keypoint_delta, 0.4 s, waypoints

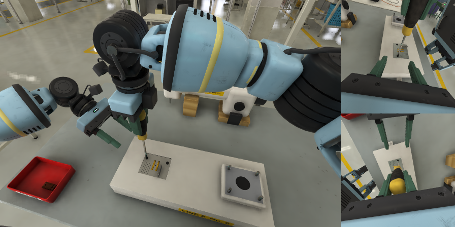R -75 302 266, 0 100 1, 29 -1 96, 29. L -145 393 301, 77 52 -35, -41 -1 -91, 59. Base. Head 6 45. Camera 530, 0 70 71, 100 0 0

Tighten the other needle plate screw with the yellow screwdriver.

R500500502526500530473500468 L500500500
